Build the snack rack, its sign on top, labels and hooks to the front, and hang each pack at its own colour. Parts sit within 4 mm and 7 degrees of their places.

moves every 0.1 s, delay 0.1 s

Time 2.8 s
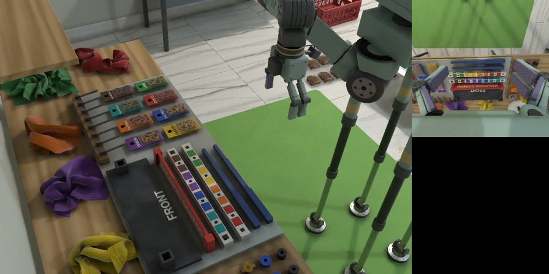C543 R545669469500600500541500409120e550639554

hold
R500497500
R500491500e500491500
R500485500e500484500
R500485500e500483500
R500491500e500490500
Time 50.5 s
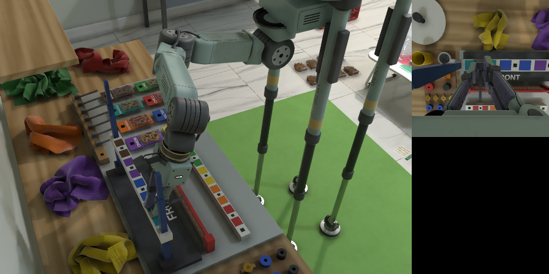C543 R468693406469594485456501590013e476652504

R500502500
hold
hold
hold
hold
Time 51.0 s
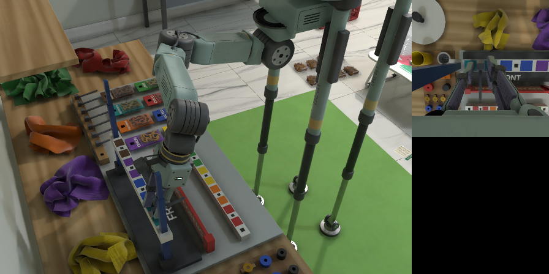C543 R468694406469594485456501590026e476653504

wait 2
R500497500
R500493501
R500487505
R499483512
R499482526499499501500
R499484540
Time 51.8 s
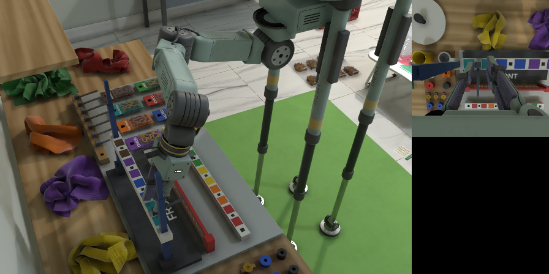C543 R468689409469594484456501590026e475650506

R497488549500500501500
R495493550
R493499550e485502547
R491504551500501500500e487505548
R489509550e489508549
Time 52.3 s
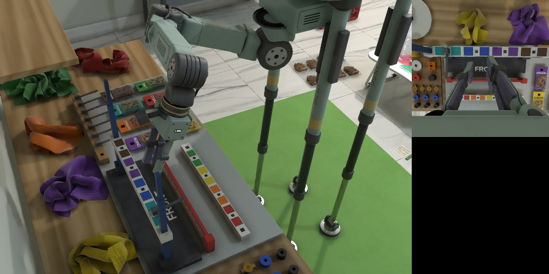C543 R466684434467593483455501590026e467647531

R488512550501500500500
R487515550501500500500
R486517549
R485517548500500500500
R483517547
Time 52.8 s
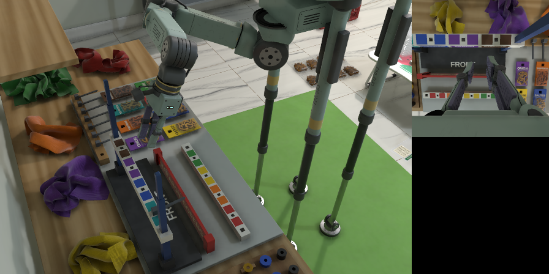C543 R459690461466593483456501590026e463652559

R478518544
R473518538501500501500e506521539
R468520532e506522532
R464520527e507518528
R459521523
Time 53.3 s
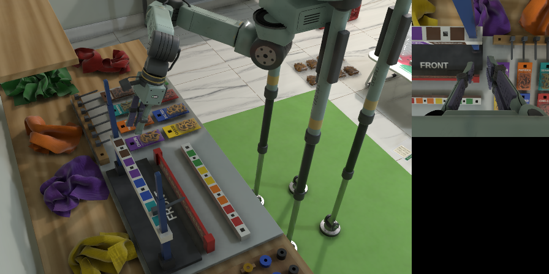C543 R446700484465592482456500590026e466662583

R455521519500501501500
R454522517
R455522517
R461520514499500501500
R471518510
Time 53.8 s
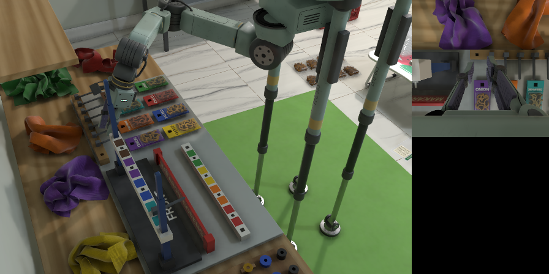C543 R423712495465592483456500590026e468671591

R484516506
R493513502
R498509500
R500506500
hold
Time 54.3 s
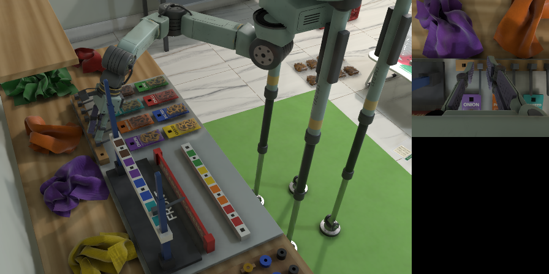C543 R414720498465592482456501590026e468676592

hold
hold
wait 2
R500503500500500501500
R501507500
R501512500500500501500
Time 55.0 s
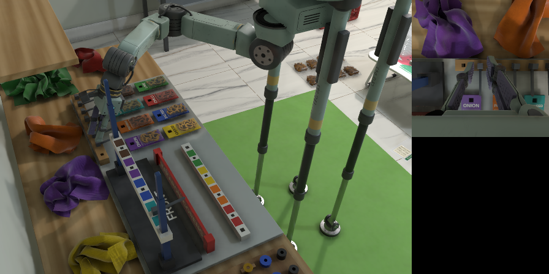C543 R414721497464591482456500590026e469677592

R500514500
R500512500
R500507500500500500474
hold
hold
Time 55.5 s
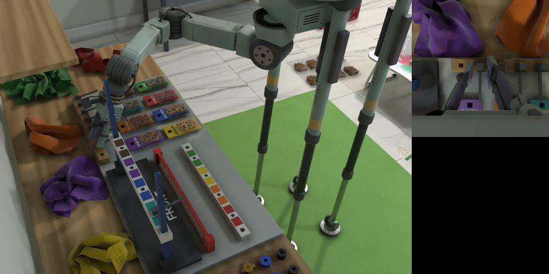C543 R414727498463591482456500590025e469679593

hold
hold
hold
R500497500
R500493500
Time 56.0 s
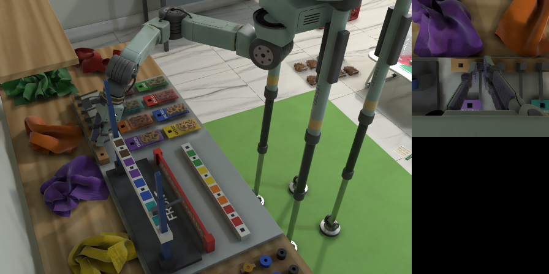C543 R415727498463591482456500590013e469679593

R501486499
R504479498
R511471496
R519464494
R525459492
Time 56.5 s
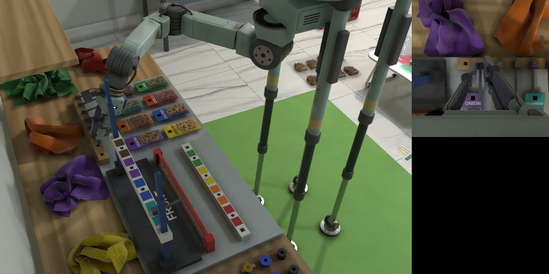C543 R417718497463591482456500590013e469674592

R528456490500500499500
R530454489
R530455489
R529459486501500499500e498476484
R530462481501500498500e496477478
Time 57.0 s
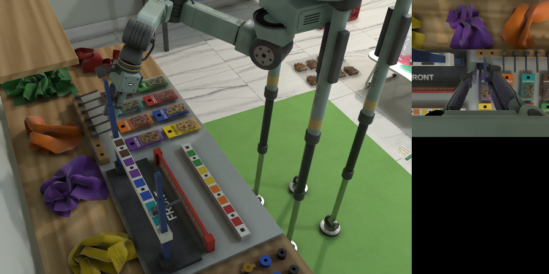C543 R432694491463591482456500590013e469661589

R529469475
R528475470
R527482464500500499500
R526488458
R526492453500500499500
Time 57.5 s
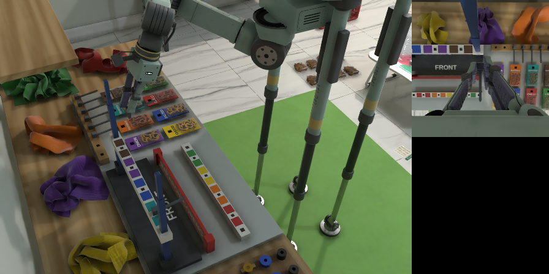C543 R448678477465592483456500590013e467648574

R525495451500499499500
R521499451500499499500e500492449
R516503452500500499500e501498451
R510508451500500499500
R504512450500500499500
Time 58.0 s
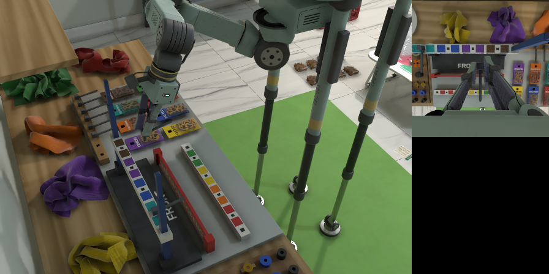C543 R460676451467593484456500590013e466642547

R498516452500500499500
R495518455
R495518468499499499500
R496516481
R497511492499500500500
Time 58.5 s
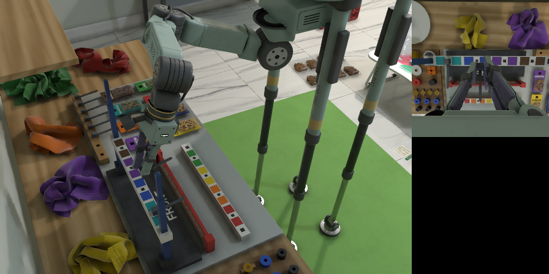C543 R460684427470594485456500590013e469646523

R499507498
R499504501
R499502501
hold
hold
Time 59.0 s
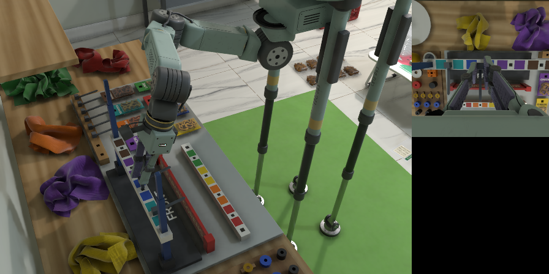C543 R459688425470594484456501590013e469647522

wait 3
R500501500501500501500
R500502499
R500503499501501501500
R500505500
R500505500
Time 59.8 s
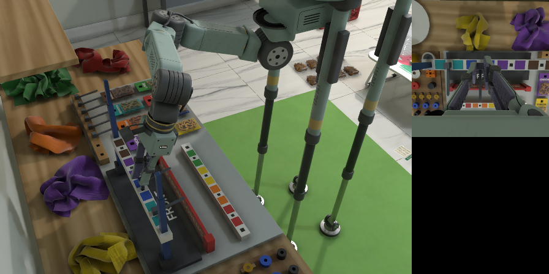C543 R459689424469594486456499590013e469647521

R500504500
hold
hold
hold
R500502500
R500504500
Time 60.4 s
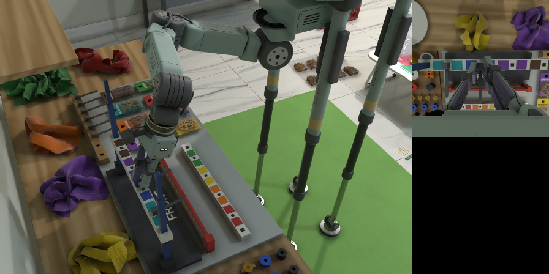C543 R459690424468594486457499590013e469648521

R500507500
R500508500
R500507500
R500505500500500500513
hold
